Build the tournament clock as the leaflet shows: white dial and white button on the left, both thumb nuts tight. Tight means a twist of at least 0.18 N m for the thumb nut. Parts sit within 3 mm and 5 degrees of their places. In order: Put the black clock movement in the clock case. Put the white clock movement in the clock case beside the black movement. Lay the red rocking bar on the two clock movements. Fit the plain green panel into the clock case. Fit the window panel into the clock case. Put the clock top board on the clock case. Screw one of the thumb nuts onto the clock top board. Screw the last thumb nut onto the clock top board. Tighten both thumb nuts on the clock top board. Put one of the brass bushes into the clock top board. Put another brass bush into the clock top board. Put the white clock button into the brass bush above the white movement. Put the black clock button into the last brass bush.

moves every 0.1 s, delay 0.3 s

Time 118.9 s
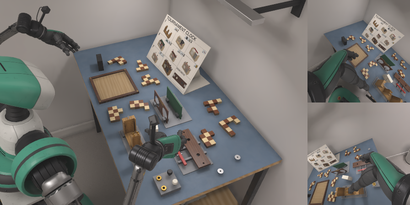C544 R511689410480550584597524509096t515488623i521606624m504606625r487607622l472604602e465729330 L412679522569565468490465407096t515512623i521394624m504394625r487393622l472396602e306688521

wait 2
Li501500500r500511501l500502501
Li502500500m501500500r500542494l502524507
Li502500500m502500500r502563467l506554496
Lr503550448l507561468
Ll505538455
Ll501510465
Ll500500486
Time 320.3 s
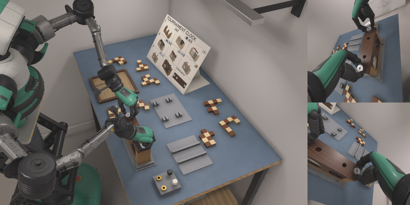C544 R491738435500600500593500538015t509531624i524561626m507560625r490542556l478541551e425667355 L474738478500600500413500549017t515470624i524438626m506438625r490457556l478458551e422653561

hold
Rt511518495i498489497m499492497 Lt502487496i499508497m500505498
Rt504506499i499496499m500498499 Lt500495499i500503499m500502499
Rt499500500i500501500m500502500r500499500 Lt500501500i500499500m500499500
Rt500499500 Lt500501500i499498500m500499500
Rt500498500i500502500m500503500 Lt500502500i499498500m500498500
Rt501498500i500502500 Lt500502500i500498500m500498500
Rt502495499i499506499m501507500r500500501l500499501 Lt500505500i500493500m500494500r500501501l500501501
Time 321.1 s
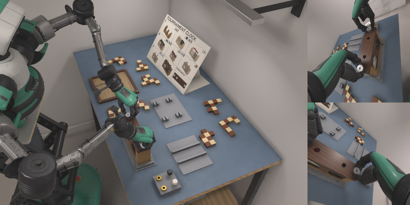C544 R491738435500600500593500537016t510530624i525562626m506560625r490543556l478541551e425667355 L474738478500600500413500548019t515471625i525437626m506437625r490457556l478458551e422653561

Rt504490500i499511499m500512500r500499504l500499504 Lt500509500i500490500m500489500r500503503
R500499500l500499503 Lt500507500m500492500r500502506l501502505
Rt503495500r500499507l501499506 Li500496500l501501504
Rt502499500r500499505 Lm500499500
Rr500499505l501499504 Lr500500502l500500502
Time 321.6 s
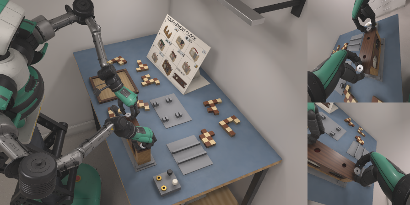C544 R491738435500600500593500536030t511524624i524569625m507568625r490542558l478540553e425667355 L474738478500600500413500549033t514477625i524429626m506430625r490459557l478459552e422653561

Rr500500502 Lr500500502
Rl500500501 Lr500500502l500500502
Lr500500502
R500499500 L500499500r500500502l501500502
Lr500500502
R500498500 L500498500
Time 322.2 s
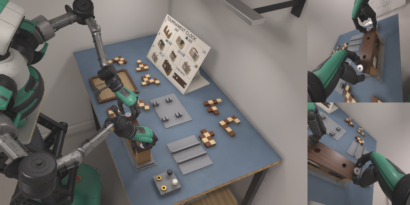C544 R491738435500600500593500536041t514519624i524575625m506574625r490540566l479539560e425667355 L474738478500600500413500549041t514481625i524425626m506426625r490460564l478460558e422653561

R499497500 L499497500
R499495500 L499496500
R500494500 L500494500
R500493500 L500492500
R500492500 L500492500
L500495500
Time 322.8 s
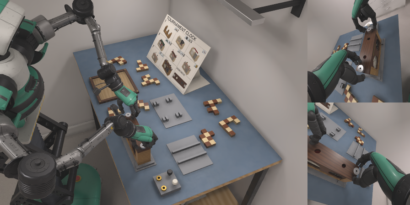C544 R491737435500600500593500536041t514519624i524575625m506574625r490540566l479539560e425667355 L474737478500600500413500549041t514481625i524425626m506426625r490460566l479461559e421653562

R500498500
L500499500
hold
hold
hold
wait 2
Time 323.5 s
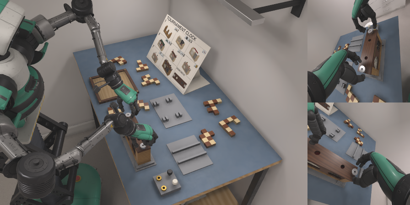C544 R491734435500600500593500536041t514519624i524575625m506574625r490540566l479539560e425666355 L474734478500600500413500549041t514481625i524425626m506426625r490460566l479461559e421651562

hold
R500493500
R500488500
R499486500
R499488500
R500493500
R500498500
hold
